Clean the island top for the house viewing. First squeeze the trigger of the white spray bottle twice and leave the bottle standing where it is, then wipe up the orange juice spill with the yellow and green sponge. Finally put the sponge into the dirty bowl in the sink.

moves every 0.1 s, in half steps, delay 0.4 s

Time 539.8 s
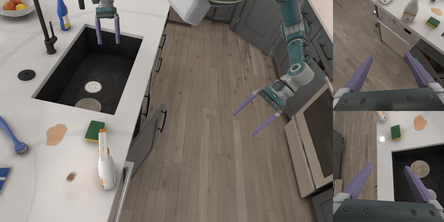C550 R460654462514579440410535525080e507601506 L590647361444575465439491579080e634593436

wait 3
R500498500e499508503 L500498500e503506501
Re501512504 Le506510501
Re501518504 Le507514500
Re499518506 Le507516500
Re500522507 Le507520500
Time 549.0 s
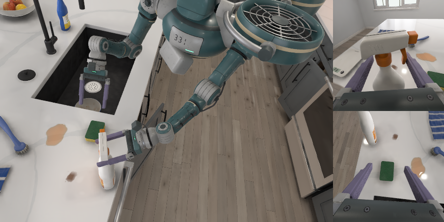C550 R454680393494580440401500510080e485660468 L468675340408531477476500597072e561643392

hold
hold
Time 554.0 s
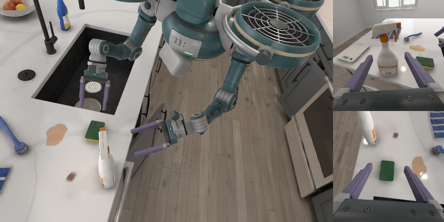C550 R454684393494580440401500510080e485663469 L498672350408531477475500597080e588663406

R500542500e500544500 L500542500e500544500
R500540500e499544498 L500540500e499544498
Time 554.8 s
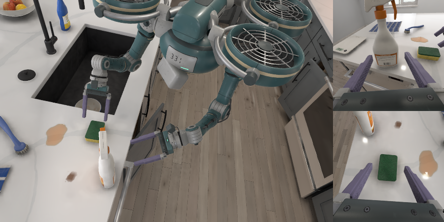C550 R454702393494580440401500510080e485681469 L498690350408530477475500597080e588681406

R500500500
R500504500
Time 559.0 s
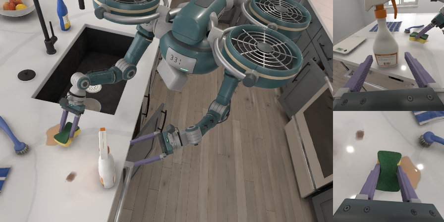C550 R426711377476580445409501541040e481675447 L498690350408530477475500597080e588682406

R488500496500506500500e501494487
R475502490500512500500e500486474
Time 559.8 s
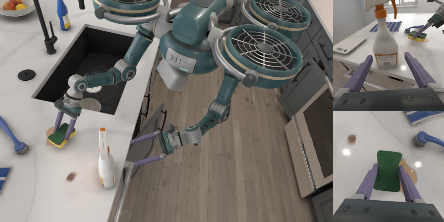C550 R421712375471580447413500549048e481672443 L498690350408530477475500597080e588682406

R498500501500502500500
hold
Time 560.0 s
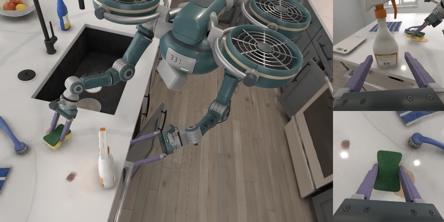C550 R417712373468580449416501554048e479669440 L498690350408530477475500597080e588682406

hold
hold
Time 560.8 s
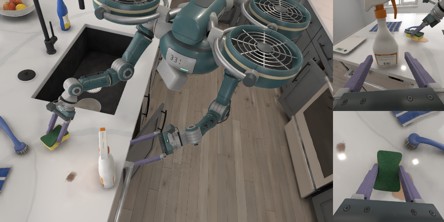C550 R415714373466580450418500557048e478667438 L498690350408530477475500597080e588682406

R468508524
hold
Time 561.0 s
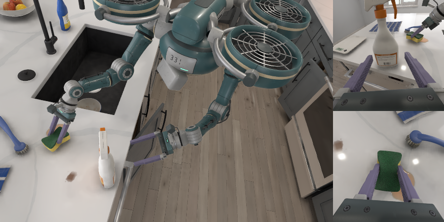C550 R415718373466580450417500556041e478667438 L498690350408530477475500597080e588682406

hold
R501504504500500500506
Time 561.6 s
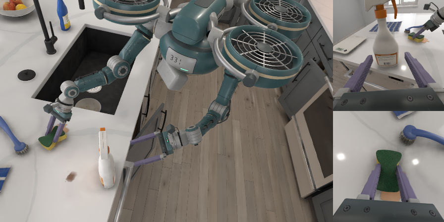C550 R409721376466579450417500556037e474666440 L498690349408530477475500597080e588682406

hold
R500502500
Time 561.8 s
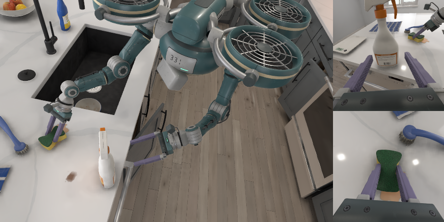C550 R409721376466579449417501556037e474666440 L498690349408530477475500597080e588682406

hold
R498502501500500500495
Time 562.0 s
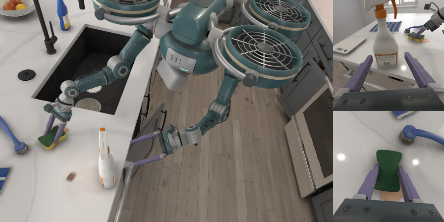C550 R409720376466579449417501556045e474666440 L498690350408530477475500597080e588682406

R494502506
R484504513503500501500
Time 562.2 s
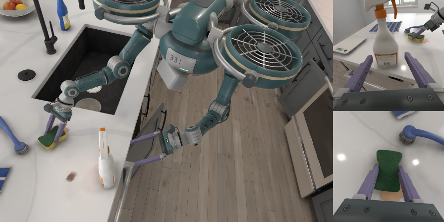C550 R410720376466579449417501556045e474666440 L498690349408530477475500597080e588682406

R477506520
R470506524
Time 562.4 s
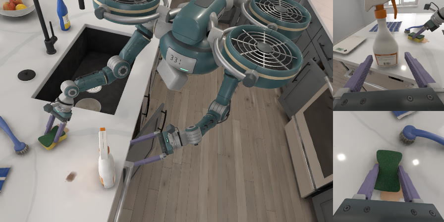C550 R409720376466579449417501556045e474666440 L498690350408530477475500597080e588682406

R472506538503500501500
R477504549
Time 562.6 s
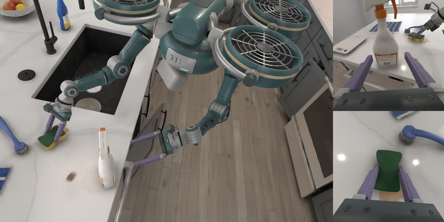C550 R409720376466579449417501556044e474666440 L498690349408530477475500597080e588682406

R499506556503500501496
R522504555502500499509
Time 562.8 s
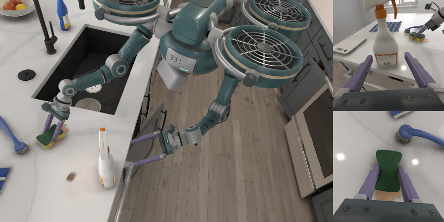C550 R406721378466579449417500556043e472665440 L498690349408530477475500597080e588682406

R545506535
R540506514
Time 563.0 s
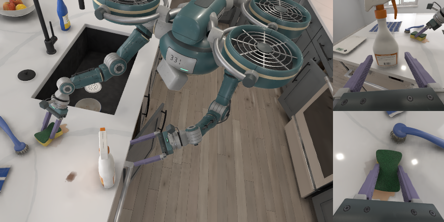C550 R404721382466579450417500556043e470664442 L498690349408530477475500597080e588682406

hold
hold
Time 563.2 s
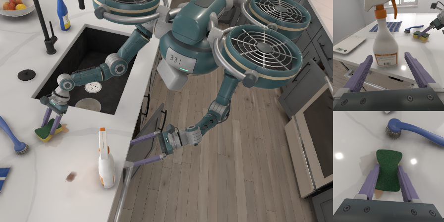C550 R403721387465579450417500556042e471667444 L498690349408530477475500597080e588682406

R501500502500500500500
R501500502500500500496
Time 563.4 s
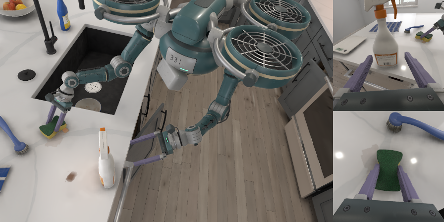C550 R408721390466579450417500556045e475672447 L498690350408530477475500597080e588682406

R503502501
hold
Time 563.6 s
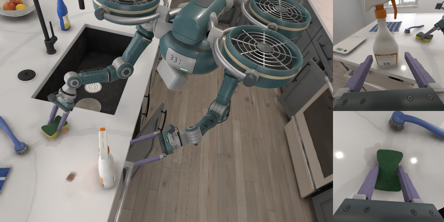C550 R409721390465579450417500556045e477673448 L498690350408530477475500597080e588682406

hold
hold
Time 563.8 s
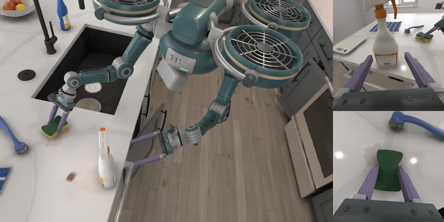C550 R408721390465579450417499556045e477673448 L498690350408530477475500597080e588682406

R509504499
R515506497
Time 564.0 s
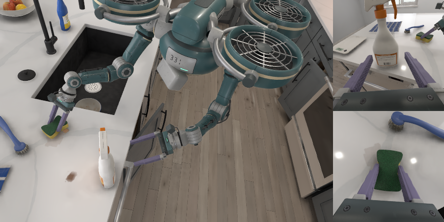C550 R408721390465579450417499556045e477673448 L498690350408530477475500597080e588682406

R523508495501500497496
R528508491502500496508
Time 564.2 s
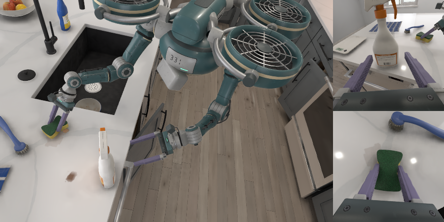C550 R408720390465579450418499557044e477673448 L498690350408530477475500597080e588682406

R540508481
R542506477501498497500
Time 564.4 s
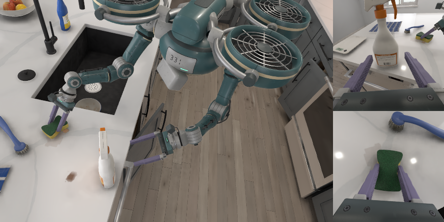C550 R409720390465579450418499557044e478674448 L498690350408530477475500597080e588682406

R531506485
hold
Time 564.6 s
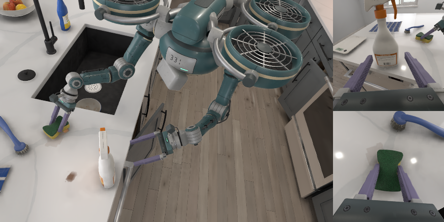C550 R410721389465579450418499557043e479674448 L498690350408530477475500597080e588682406

hold
R503502501500500500500
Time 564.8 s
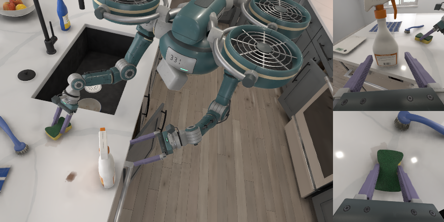C550 R414721387465580451418499557043e481675447 L497690350408530477475500597080e588682406

hold
R502502499
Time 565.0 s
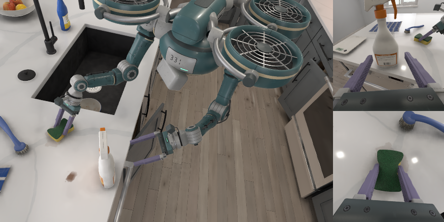C550 R416721386466580450417499556044e483676446 L498690350408530477475500597080e588682406

hold
hold
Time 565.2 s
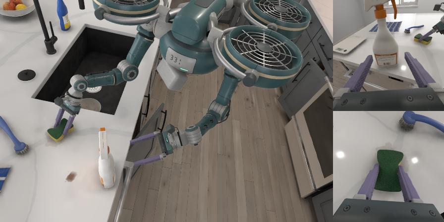C550 R416721386466580450417500556044e483676446 L498690350408530477475500597080e588682406

R516500495
R527498487
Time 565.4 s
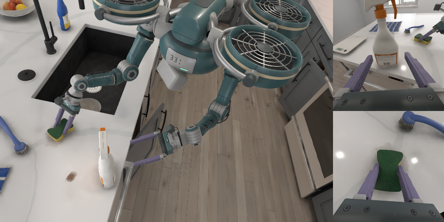C550 R416721386465579450418499557044e483676447 L498690350408530477475500597080e588682406

R539496479501500497500
R540488481e532502484
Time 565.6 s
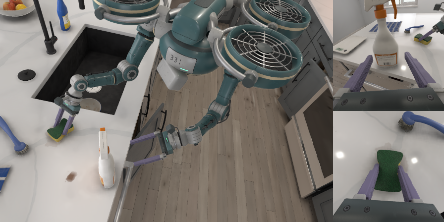C550 R415721386465579450417499557044e483676446 L498690350408530477475500597080e588682406

R531460504e532502484
R516434532499504498500
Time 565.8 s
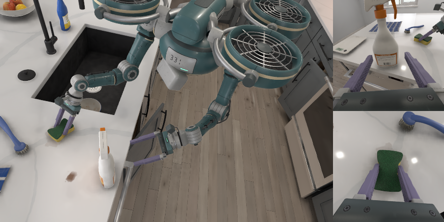C550 R417720386465579450417499556044e484676446 L498690350408530477475500597080e588682406

R505434569502514496500
R501452593504524495500
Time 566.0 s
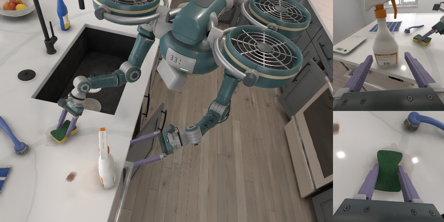C550 R421720384466580451418500557044e486676445 L498690350408530477475500597080e588682406

R503474613506532494500
R501490621504538492500
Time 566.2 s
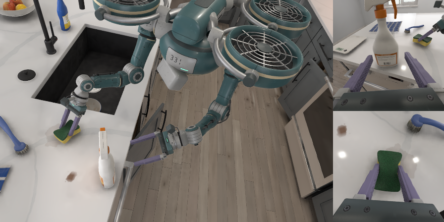C550 R424715385466580450418500557044e490676444 L498690350408530477475500597080e588682406

R501498626506542491500e523516531
R501498626506542491500e522512519
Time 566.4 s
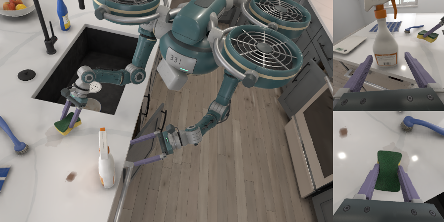C550 R424709392464581453421501561044e492677444 L498690350408530477475500597080e588682406

R503498628507542493500e520506508
R503500628506540491500
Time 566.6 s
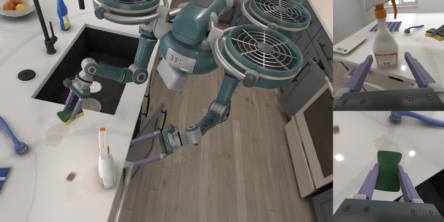C550 R424707403461582458428501570044e494679446 L498690350408530477475500597080e588682406

R503502628506540491500
R501508626507540493500e503502505
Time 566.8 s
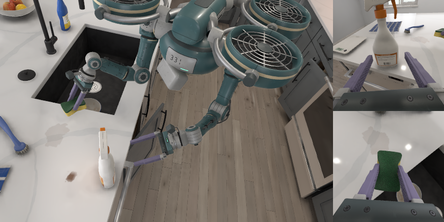C550 R424707415458584465439502579044e497681449 L498690350408530477476500597080e588682406

R503532613507538493500e513502506
R505562595506532494500
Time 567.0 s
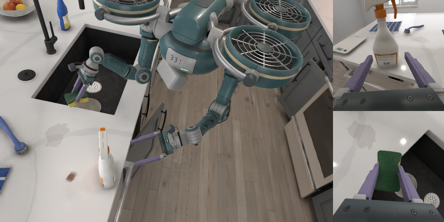C550 R425707428456585473450502587044e499682450 L498690350408530477475500597080e588683406

R503590563505520497500e533512536
R502608532502510499500e536516555
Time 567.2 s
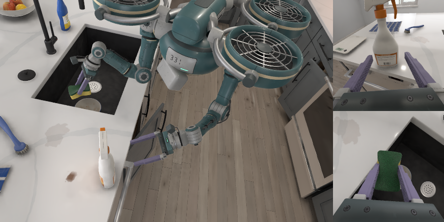C550 R425707440455587480462502593044e500682452 L498690350408530477475500597080e588683406

R502618511500504500500e530514557
R501618502e520508537
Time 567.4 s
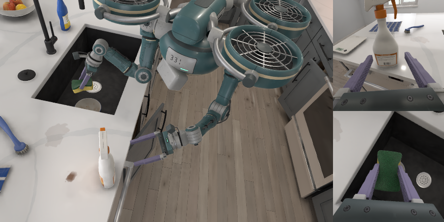C550 R425711451456589487474501597044e501682452 L498690349408530477475500597080e588682406

R501616497
R501608497e496498493
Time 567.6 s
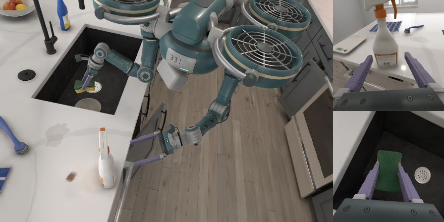C550 R426720456456589491480500598044e504683455 L498690350408531477475500597080e588682406

R500582500e490496481
R501552497e490496478
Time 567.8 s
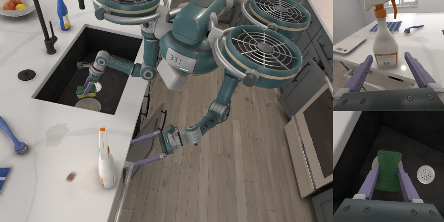C550 R426732457456589492481500598044e507685461 L498690350408531477475500597080e588682406

R499526498e493498486
hold
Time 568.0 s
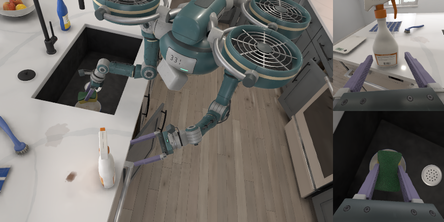C550 R426744457456589491481500598044e508685463 L498690350408530477475500597080e588683406

hold
hold
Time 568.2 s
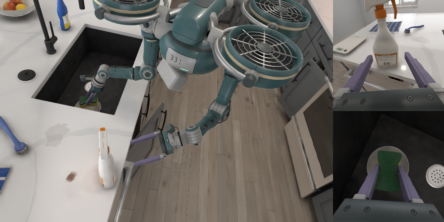C550 R426751457456589491481500598044e507685461 L498690350408530477475500597080e588682406

hold
R500510500
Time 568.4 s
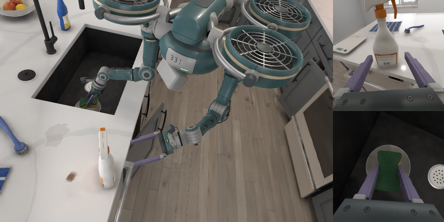C550 R426753457456589491481500598044e506685460 L498690350408530477475500597080e588683406

R500524500e493498493
R500542500e485498491
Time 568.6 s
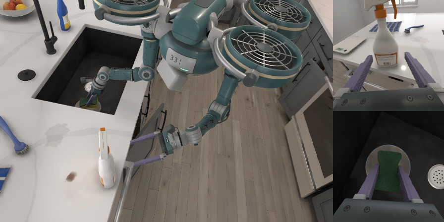C550 R426753457456589491481500598044e506685459 L498690350408530477475500597080e588683406

R500556500e476496489
R501560502e471498495
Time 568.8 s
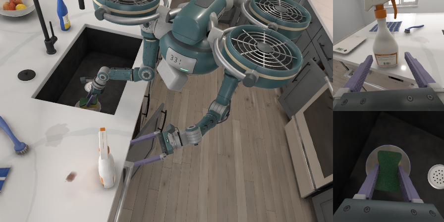C550 R426753457456589491481500598044e506685459 L498690350408530477475500597080e588683406

R502558499
R500546500
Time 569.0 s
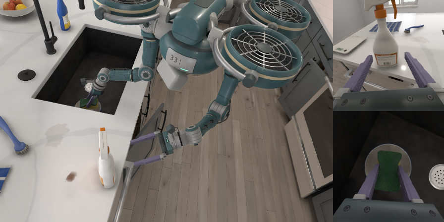C550 R426756457456589491481500598044e505685459 L498690350408530477475500597080e588683406

R500534500
R501522502e482496498
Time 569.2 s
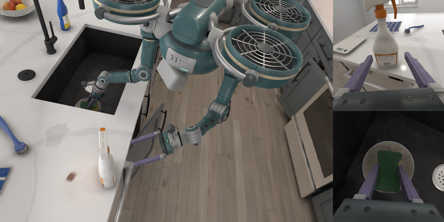C550 R426762457456589491481500598044e503684458 L498690350408530477475500597080e588683406

R503514501
R502508499
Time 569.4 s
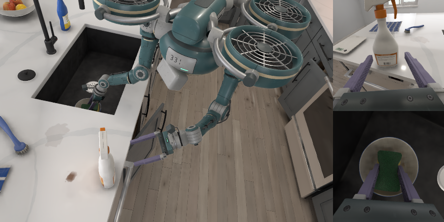C550 R426768457456589491481500598044e500684458 L498690350408530477475500597080e588682406

hold
hold
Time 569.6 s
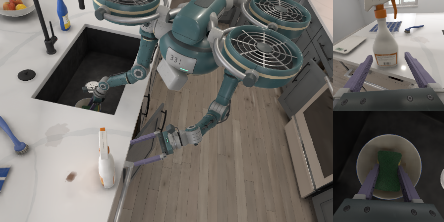C550 R426771457456589491481500598044e497684459 L498690350408530477475500597080e588682406

hold
R501500502500500500525
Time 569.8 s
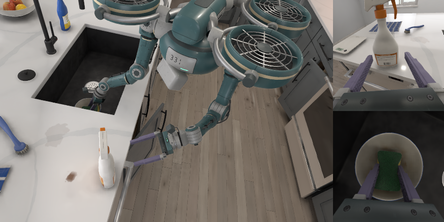C550 R426772457456589491481500598044e496684459 L498690350408530477475500597080e588682406

hold
hold
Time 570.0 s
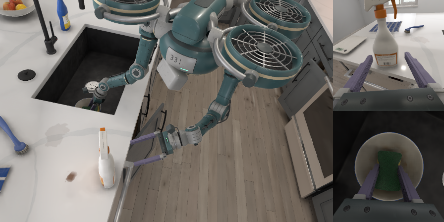C550 R426772457456589491481500598044e496684459 L498690350408530477475500597080e588682406

R502500499
hold
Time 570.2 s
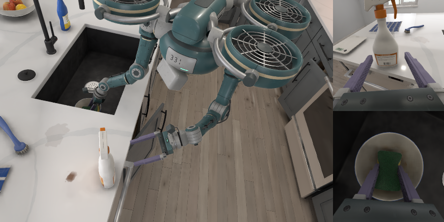C550 R426772457456589491481500598044e496684459 L498690350408530477475500597080e588682406

hold
hold
